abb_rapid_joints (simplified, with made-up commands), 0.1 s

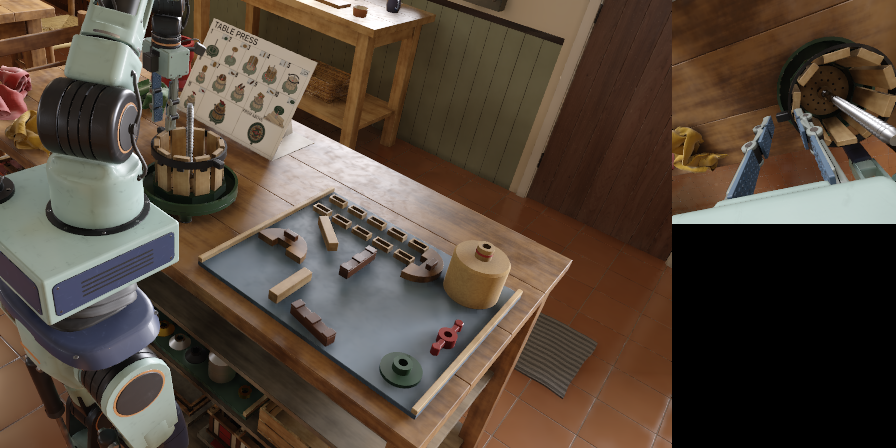R joints -33 42 12 92 -7 45 47, 433 374 180, -1 5 -100, 0 -100 -5, 38. Torso joints 457. Base. Camera -375 -702 830, 69 45 -56, 63 -77 15
MoveAbsJ [-33.2,42.5,11.8,91.8,-7.4,45.0,47.2], v10, fine, tool0;
g_MoveTo 38.3;
Set_torso [456.5];
Set_base [0.0,0.0,0.0];

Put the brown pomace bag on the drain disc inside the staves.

MoveAbsJ [-33.2,41.8,11.8,91.7,-7.3,45.8,47.2], v30, fine, tool0;
g_MoveTo 44.5;
Set_base [0.1,0.0,0.0];
